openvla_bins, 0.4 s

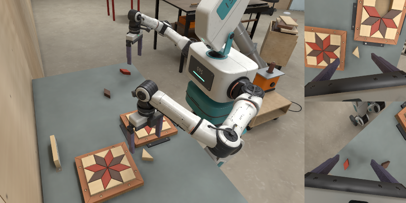R -112 -277 1362, -5 78 62, -41 55 -73, 128. L -29 167 893, -4 79 62, 76 -38 53, 128. Base. Camera 1657, 4 -79 -62

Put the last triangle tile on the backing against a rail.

128 128 128 128 128 128 254 128 134 132 128 128 128 175 128 128 128
